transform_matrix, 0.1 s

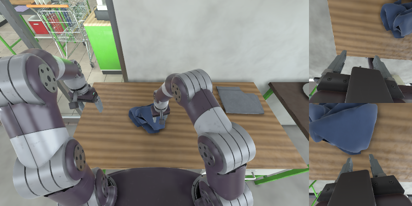R 456 -31 334, 7 1 -100, 22 -98 1, 52. L 411 302 505, 0 1 -100, -12 -99 -1, 83. Base. Head 0 52. Camera 18 1 1039, 62 0 -79, 0 -100 0
right matrix: 0.973 0.218 0.069 0.456 0.218 -0.976 0.008 -0.031 0.069 0.007 -0.998 0.334; gripper: 0.052
left matrix: 0.993 -0.116 -0.003 0.411 -0.116 -0.993 0.012 0.302 -0.005 -0.012 -1.000 0.505; gripper: 0.083
base: 0.000 0.000 0.000
head: -0.001 0.902

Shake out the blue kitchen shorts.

right matrix: 0.937 0.344 0.058 0.461 0.344 -0.939 0.007 -0.037 0.057 0.013 -0.998 0.331
left matrix: 0.983 -0.185 0.005 0.427 -0.185 -0.983 0.003 0.271 0.004 -0.004 -1.000 0.494; gripper: 0.052
